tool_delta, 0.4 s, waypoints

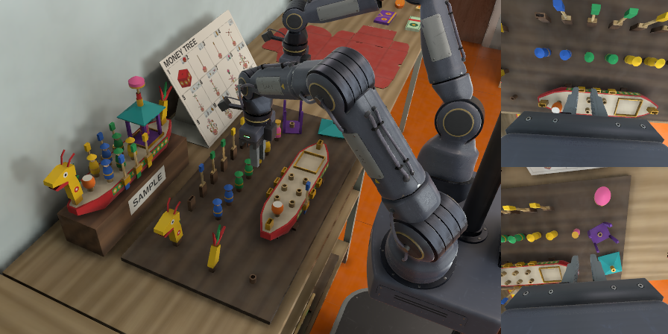R 123 770 1258, 0 100 0, 44 0 90, 22. L 20 809 984, 1 100 0, 45 0 89, 22. Base. Camera 1746, 0 65 76, 100 0 0

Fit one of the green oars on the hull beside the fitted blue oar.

R500500500 L639506516500502500500 B500500500
